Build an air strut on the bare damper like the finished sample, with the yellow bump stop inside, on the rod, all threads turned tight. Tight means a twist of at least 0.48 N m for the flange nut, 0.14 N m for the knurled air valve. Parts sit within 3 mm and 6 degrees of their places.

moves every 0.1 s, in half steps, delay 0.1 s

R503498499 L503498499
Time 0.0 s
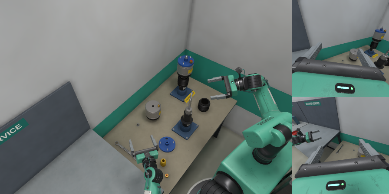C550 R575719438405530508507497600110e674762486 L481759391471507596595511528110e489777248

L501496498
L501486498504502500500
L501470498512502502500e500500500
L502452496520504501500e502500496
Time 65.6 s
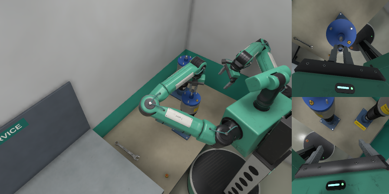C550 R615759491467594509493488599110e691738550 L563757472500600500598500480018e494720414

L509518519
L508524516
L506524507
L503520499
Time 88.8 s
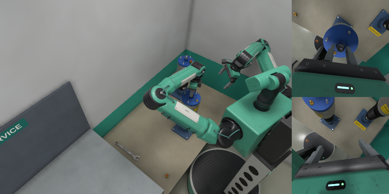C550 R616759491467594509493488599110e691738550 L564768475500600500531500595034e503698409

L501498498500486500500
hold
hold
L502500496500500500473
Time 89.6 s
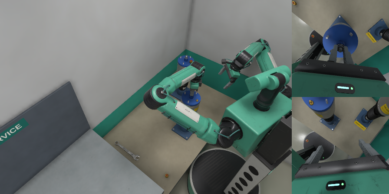C550 R616759491467594509493488599110e691738550 L564768476500600500512500599018e504697408

L502498496498544499500
L502498496498586499500e487524510
L502498496498608499500
L502498496498612499500
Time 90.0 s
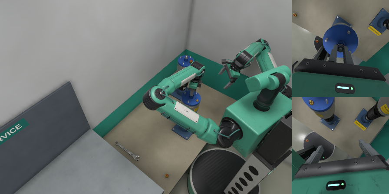C550 R616759491467594509493488599110e691738550 L564768476500600500542500591018e502700409

L502498496498612499500
L502498496498612499500e486534512
L502498496496610498500
L502498496496610498500
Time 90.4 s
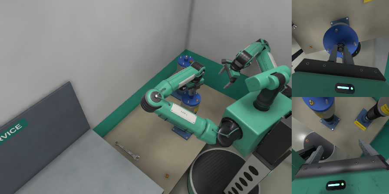C550 R615759491467594509493488599110e691738550 L564768476500600501595500532018e499707411

L502498496498610499500e489532511
L502498496498610499500
L503498497498612499500
L503498497499612497500e493532512
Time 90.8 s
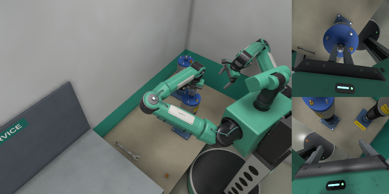C550 R615759491467594509493488599110e691738550 L564768475499600500589501455018e497714413

L503498497499610497500
L503498497498610499500
L503498497496610498500e495530513
L503498497496610498500
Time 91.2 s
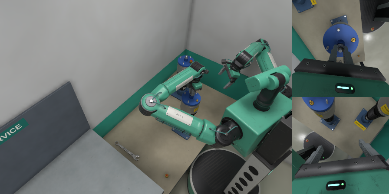C550 R615759491467594509493488599110e691738550 L564768475500600501529501404018e495720415

L503498497498612499500
L503498497498612499500e495528511
L503498497498612499500
L503498497498610499500
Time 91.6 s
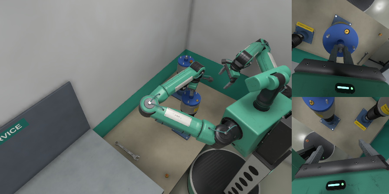C550 R615759491467594509493488599110e691738550 L564768475500600501451500413018e494726417

L503498497496610498500e499526513
L503498497496610498500
L503498497498610499500
L503498497498612499500
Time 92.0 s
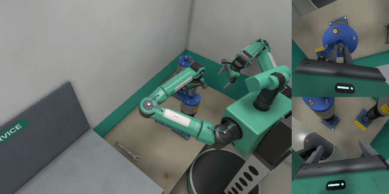C550 R615759491467594509493488599110e691738550 L564769475500600500403500475018e493731419

L503498497498612499500e500524511
L503498497498604499500
L503496497500566500500
L503496497500526500500
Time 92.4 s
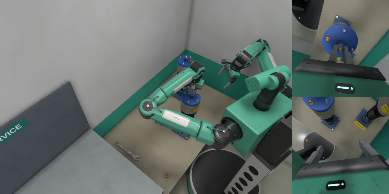C550 R615759491467594509493488599110e691738550 L564769475500600500410500543018e493737422

hold
hold
L503496497498500499516
hold
